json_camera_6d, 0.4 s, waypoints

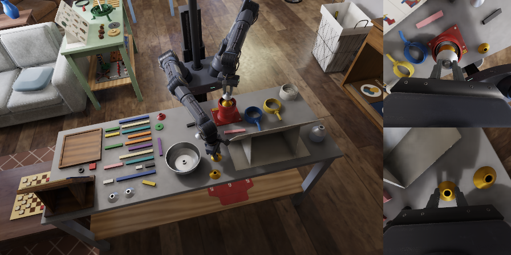R 142 152 1296, 27 66 70, -40 74 -54, 36. L 206 -200 1335, 8 62 78, -91 -27 30, 25. Base. Camera 1151, -8 -62 -78
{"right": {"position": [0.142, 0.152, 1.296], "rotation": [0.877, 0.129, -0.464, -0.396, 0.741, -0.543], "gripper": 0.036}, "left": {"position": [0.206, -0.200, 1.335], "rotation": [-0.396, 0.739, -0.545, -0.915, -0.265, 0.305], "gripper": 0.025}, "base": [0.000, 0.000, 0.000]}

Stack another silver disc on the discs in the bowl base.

{"right": {"position": [0.142, 0.152, 1.296], "rotation": [0.877, 0.129, -0.464, -0.396, 0.741, -0.543], "gripper": 0.036}, "left": {"position": [0.209, -0.171, 1.372], "rotation": [-0.396, 0.739, -0.545, -0.915, -0.265, 0.305], "gripper": 0.000}, "base": [0.000, 0.000, 0.000]}
